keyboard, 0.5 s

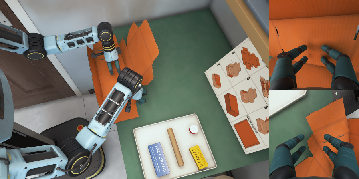R -39 808 345, 1 99 13, -98 -2 18, 50, tips 18 -33 131, 19 33 131, -19 33 131, -19 -33 132. L -140 877 539, 7 97 -24, -23 25 94, 36, tips 19 26 131, 19 -26 131, -19 -26 131, -19 26 131. Base. Camera 901, -4 90 43, 100 4 0

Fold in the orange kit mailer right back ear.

R> d59 f41 w7 e5 j3 x1 L> z6
